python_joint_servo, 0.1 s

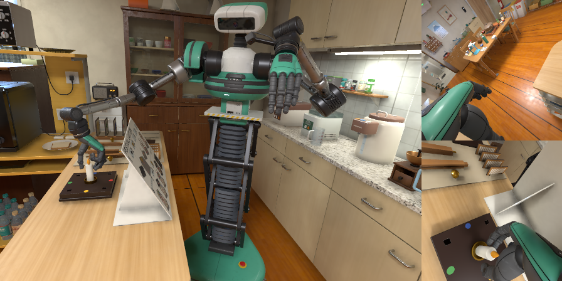R joints 42 43 -22 44 54 -102 -163, 446 -509 942, 28 -14 -95, -78 54 -30, 35, tips 15 22 124, 24 72 125, 6 72 125, -10 39 65, -21 39 59. L joints 61 33 -35 103 41 -103 37, 535 167 1268, 0 0 -100, -100 0 0, 96, tips 15 12 123, 21 -106 124, 4 -106 125, -13 -107 122, -28 -104 102. Torso joints 435. Base. Camera 1182 142 1367, -93 -20 -32, -23 97 6
right.servo_j([0.729, 0.746, -0.391, 0.771, 0.950, -1.779, -2.846])
right.gripper.move(0.035)
right.move_thumb(0.015, 0.022, 0.124)
right.move_index(0.024, 0.072, 0.125)
right.move_middle(0.006, 0.072, 0.125)
right.move_ring(-0.010, 0.039, 0.065)
right.move_little(-0.021, 0.039, 0.059)
left.servo_j([1.073, 0.569, -0.613, 1.794, 0.716, -1.797, 0.653])
left.gripper.move(0.096)
left.move_thumb(0.015, 0.012, 0.123)
left.move_index(0.021, -0.106, 0.124)
left.move_middle(0.004, -0.106, 0.125)
left.move_ring(-0.013, -0.107, 0.122)
left.move_little(-0.028, -0.104, 0.102)
torso.move(0.435)
base.move(0.000, 0.000, 0.000)

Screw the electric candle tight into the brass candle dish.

right.servo_j([0.730, 0.746, -0.394, 0.771, 0.949, -1.781, -2.853])
right.gripper.move(0.022)
right.move_thumb(0.015, 0.031, 0.124)
right.move_index(0.024, 0.067, 0.125)
right.move_middle(0.006, 0.067, 0.125)
right.move_ring(-0.010, 0.040, 0.066)
right.move_little(-0.022, 0.039, 0.059)
base.move(0.000, 0.000, 0.001)
